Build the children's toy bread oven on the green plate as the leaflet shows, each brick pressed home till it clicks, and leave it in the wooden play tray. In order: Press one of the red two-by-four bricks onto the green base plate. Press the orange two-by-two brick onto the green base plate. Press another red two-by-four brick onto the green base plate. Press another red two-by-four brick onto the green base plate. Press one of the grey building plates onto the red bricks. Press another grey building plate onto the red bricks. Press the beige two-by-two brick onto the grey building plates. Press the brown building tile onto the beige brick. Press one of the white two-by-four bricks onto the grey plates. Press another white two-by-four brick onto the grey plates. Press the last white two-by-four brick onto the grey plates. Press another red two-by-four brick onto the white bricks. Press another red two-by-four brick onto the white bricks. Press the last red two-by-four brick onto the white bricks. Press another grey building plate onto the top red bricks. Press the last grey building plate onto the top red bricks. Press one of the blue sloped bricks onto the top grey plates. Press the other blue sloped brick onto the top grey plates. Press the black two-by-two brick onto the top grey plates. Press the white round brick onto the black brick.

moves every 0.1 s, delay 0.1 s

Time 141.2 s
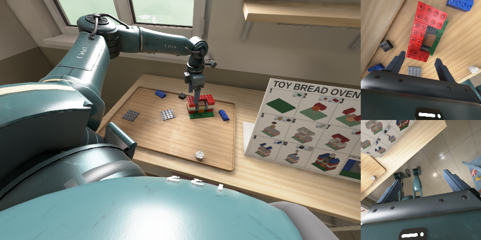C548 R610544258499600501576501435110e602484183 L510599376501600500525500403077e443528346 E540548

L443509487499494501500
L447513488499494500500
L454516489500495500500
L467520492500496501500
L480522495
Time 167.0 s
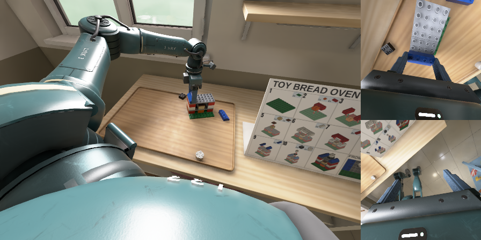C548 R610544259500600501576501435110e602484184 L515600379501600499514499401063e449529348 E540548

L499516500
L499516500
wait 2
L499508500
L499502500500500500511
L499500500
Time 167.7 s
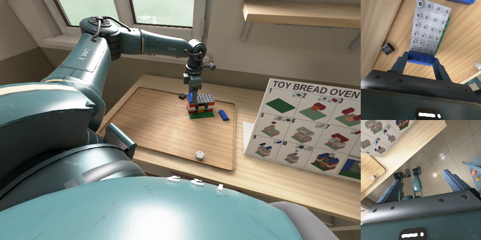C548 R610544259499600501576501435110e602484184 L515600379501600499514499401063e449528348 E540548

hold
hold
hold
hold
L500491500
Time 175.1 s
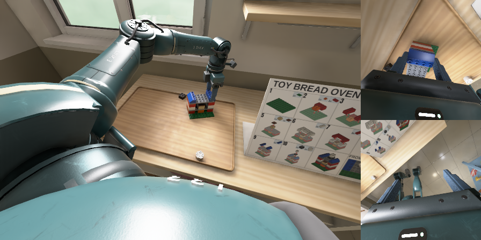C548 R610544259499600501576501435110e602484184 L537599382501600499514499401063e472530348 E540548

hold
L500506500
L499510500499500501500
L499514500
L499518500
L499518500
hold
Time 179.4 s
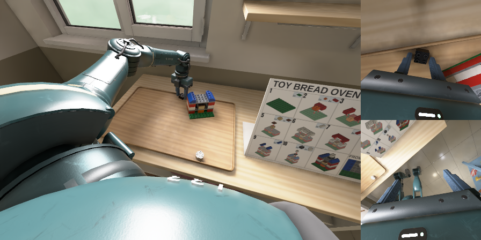C548 R610544258499600501576501435110e602484183 L503619405501600499578499438045e459541349 E540548

hold
L500500500500500500478
hold
hold
hold
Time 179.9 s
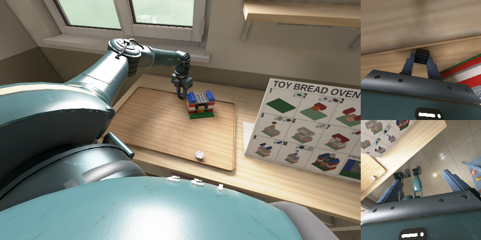C548 R610544258499600501576501435110e602484183 L503619405501600499578499438031e459541349 E540548

hold
hold
L500488500500500500490
L501475499
L505460496500505500500
L511452490500511500500
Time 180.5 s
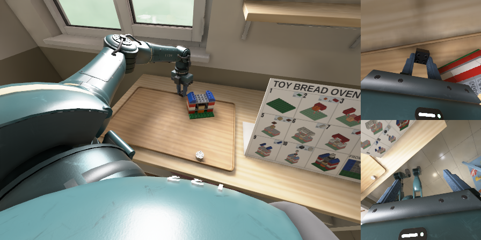C548 R610544258499600501576501435110e602484183 L503610404501600499577499436031e457536349 E540548

L520451481500519500500
L526457474500527500500
L531469469500532500500e504482499
L532480468499533500500e509486499
L529490471499529500500
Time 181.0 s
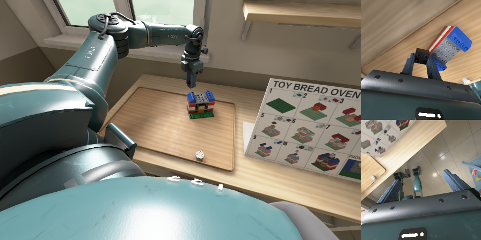C548 R610544259499600501576501435110e602484183 L516591391501600499539499408031e456526348 E540548

L523496477500523500500
L515501485500515500500
L508505492500509500500
L503508497
L501508499
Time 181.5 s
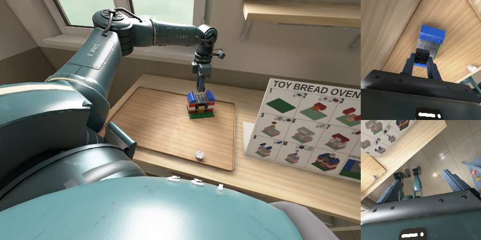C548 R610544258499600501576501435110e602484183 L523591384500600499514499401031e459526348 E540548

L500506500
hold
L500501500
hold
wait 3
L500504501
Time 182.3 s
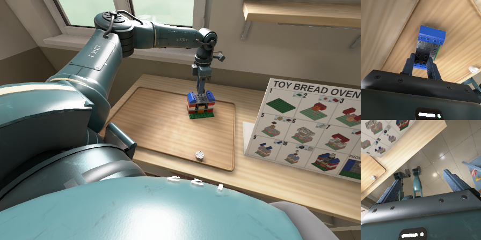C548 R610544258499600501576501435110e602484183 L524593384500600499514499401031e459526348 E540548

L500508501
L501513500
L501514500500501500500
L500512500
L500506500
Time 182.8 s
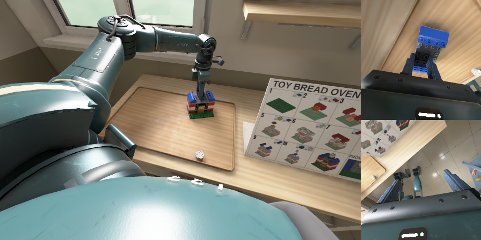C548 R610544258499600501576501435110e602484183 L524599384500600499514499401031e460529348 E540548

L500503500
L500502500
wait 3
L500501500
L500499500
L500499500500499500500
hold
L500500499
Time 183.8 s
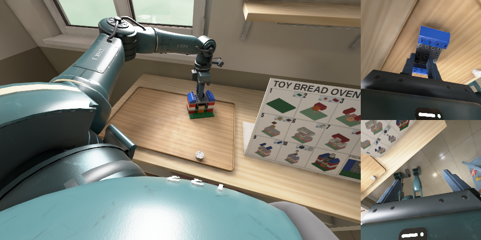C548 R610544258499600501576501435110e602484183 L524599384500600499515499401031e460529348 E540548

L500501500
L500502500
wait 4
L500505500
L500508500499500500500
L500510500
L499512500
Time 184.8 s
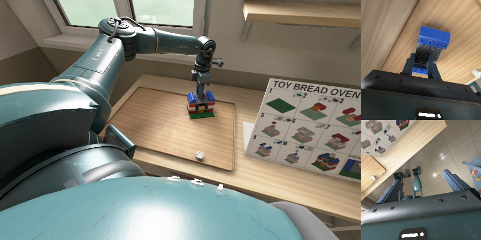C548 R610544259500600501576501435110e602484184 L524600384501600499515499401031e460530349 E540548

L499510500
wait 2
L500505500
L500501500500500500511
L500500500
hold
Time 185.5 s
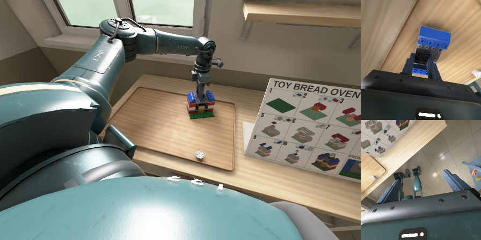C548 R610544258499600501576501435110e602484183 L524600384500600499515499401039e460530348 E540548

hold
hold
hold
L500490500
L499480497500499501503
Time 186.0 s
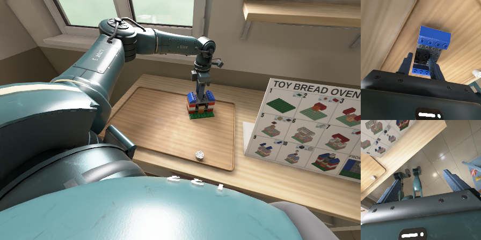C548 R610544258499600501576501435110e602484183 L524599384501600499515499401042e460529348 E540548

L499476483500493501500
L498479467500485500500
L497484451500478500500e479483496
L497490441499474500500
L497497436499472500500
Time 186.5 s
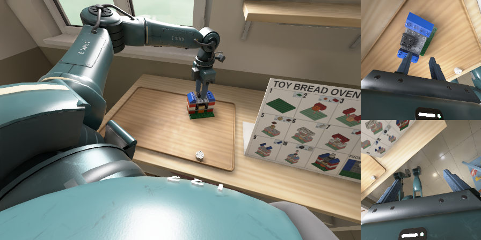C548 R610544259499600501576501435110e602484183 L523589365500600499542499409045e451522347 E540548

L496501436499471500500
L495505436499471501500
L496508435499472501500
L496513436500472500500e508493499
L497518438500473500500e515496501
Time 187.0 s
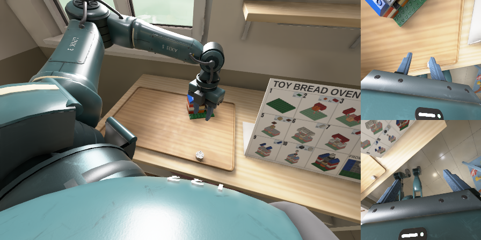C548 R610544258499600501576501435110e602484183 L520592333500600500580500440045e449519346 E540548

L497525444499475500500e520502503
L497531452498479500500e524508504
L497534467499485500500
L499532482499492500500
L500524493
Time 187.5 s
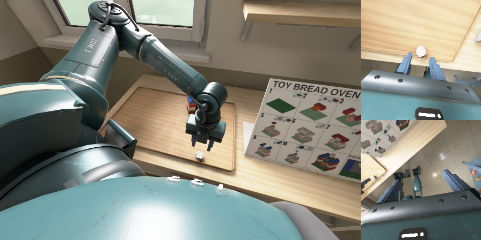C548 R610544259500600501576501435110e602484183 L519607312500600499595499468045e460523348 E540548

L500515499500499500500
L500507501
L500503500
L500501500
hold
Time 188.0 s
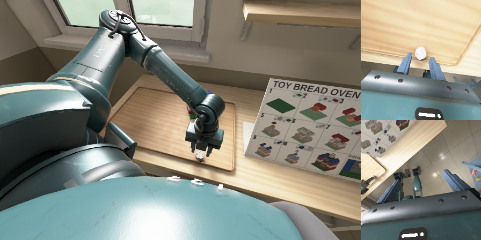C548 R610544258499600501576501435110e602484183 L519612311500600499595499469045e461526348 E540548

hold
L500507501
L500515501500501500500
L500518500
L500515500500501500500
L500510500
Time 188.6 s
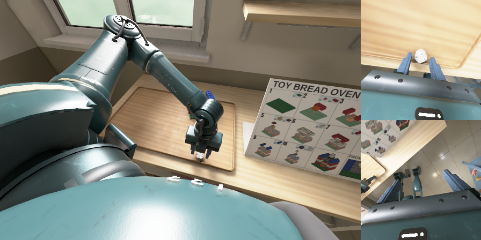C548 R610544258499600501576501435110e602484183 L519617312500600499595500468045e463529348 E540548

L500506500
L500503500
hold
hold
L500500500500500500478
hold
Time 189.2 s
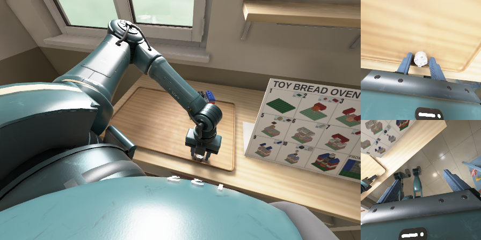C548 R610544258499600501576501435110e602484183 L519620312500600499595500468045e463530348 E540548

hold
hold
hold
hold
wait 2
L500489500e498491499
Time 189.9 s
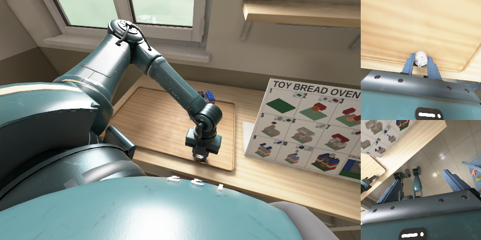C548 R610544258499600501576501435110e602484183 L519620312500600499595500468031e463531348 E540548

L500476502500502500500e494483498
L501462512500509500500
L502456524500517500500
L504459537500527500500
L504466547500535500500
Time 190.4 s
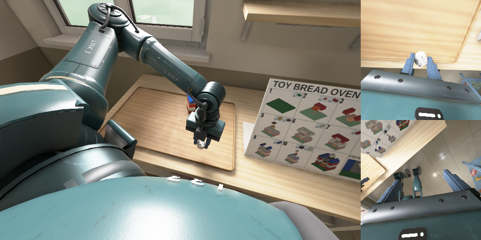C548 R610544259499600501576501435110e602484183 L520602321500600499585499447031e455521347 E540548

L504474554500540500500
L505479557500543500500
L505484558501544500500
L505488559501545499500e500500500
L505491560500546499500
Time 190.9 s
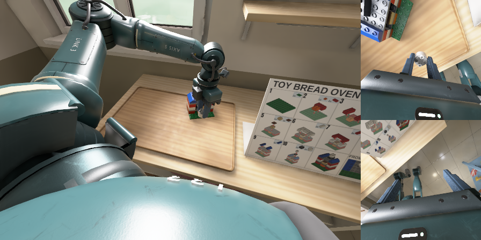C548 R610544258499600501576501435110e602484183 L522591349500600499527499404031e449521346 E540548

L505493560500546500500
L505496557501544500500
L504499552501541499500
L504501544501534499500
L503503534501527500500
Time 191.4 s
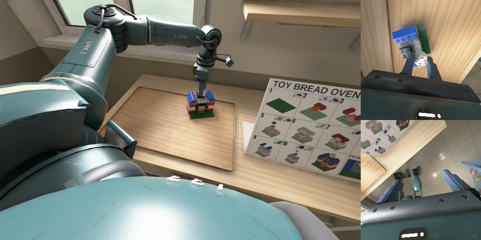C548 R610544258500600501576501435110e602484183 L525589377500600498456498410031e457524348 E540548

L503504523501519500500
L501506514501511500500
L500508506501505500500
L500509502
L501506500
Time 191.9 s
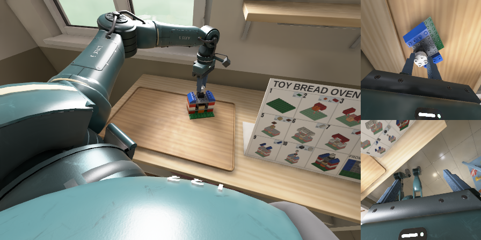C548 R610544258499600501576501435110e602484183 L525592384500600499440499420031e461527348 E540548

hold
L500501499
hold
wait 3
L500501500
L500503501
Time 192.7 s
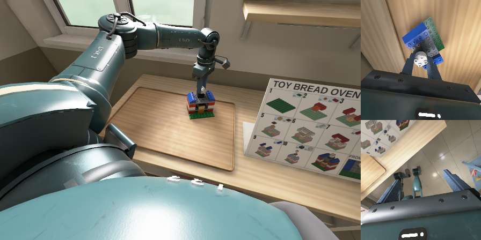C548 R610544258499600501576501435110e602484183 L525593384500600499440499420031e461527348 E540548

L499504501
L500504500
L500503500
L500502500
L500502500
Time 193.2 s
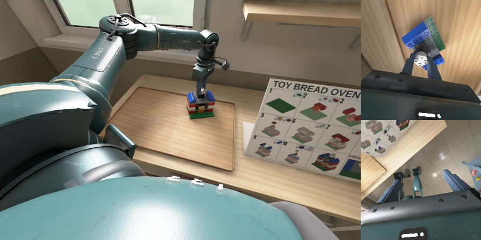C548 R610544259499600501576501435110e602484183 L525594384500600499440499420031e461528348 E540548

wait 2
L500505500499501500500
L500508500
L500510500
L500512499
hold
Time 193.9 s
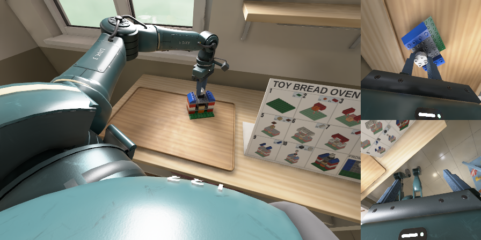C548 R610544259500600501576501435110e602484184 L525595385500600499439499421031e461529349 E540548

hold
L500505500
L500501500499500500511
L500500500
hold
hold
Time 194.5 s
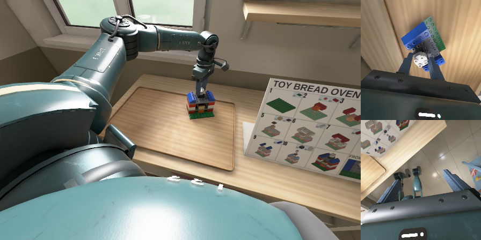C548 R610544258499600501576501435110e602484183 L525595384500600498439499421042e461529348 E540548

hold
hold
L500490500
L500479498501500500540e497487498
L498466491501500500540
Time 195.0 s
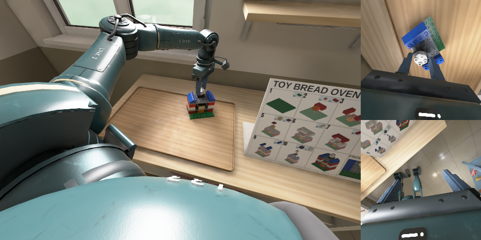C548 R610544258499600501576501435110e602484183 L525591384500600499439499421046e461526348 E540548

L494462482500500500540
L492466473499500500540
L491473468499500500537
L492480471
L493483477
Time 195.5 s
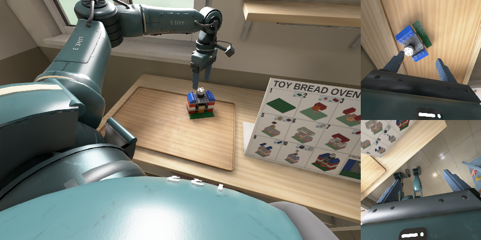C548 R610544259499600501576501435110e602484183 L521575371500600499439499421091e451519346 E540548

L496488486
L498491494
L500495499
hold
hold
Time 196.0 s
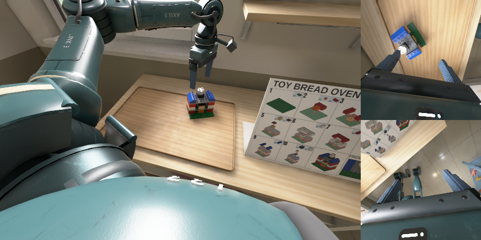C548 R610544258499600501576501435110e602484183 L520571367500600499439499421101e449517346 E540548

hold
hold
hold
hold
hold
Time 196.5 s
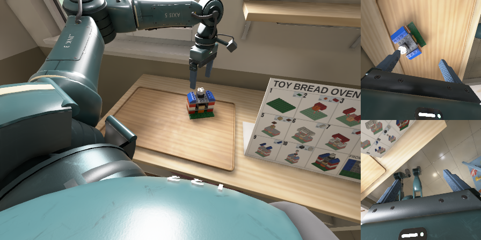C548 R610544258499600501576501435110e602484183 L520571367500600498439499421101e449517346 E540548

hold
hold
hold
hold
hold
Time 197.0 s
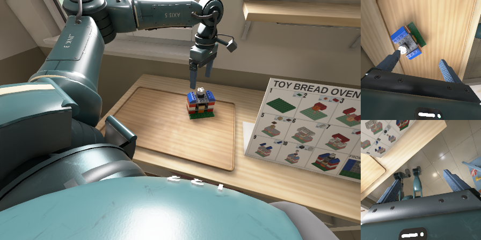C548 R610544258499600501576501435110e602484183 L520571367500600498439499421101e449517346 E540548

done
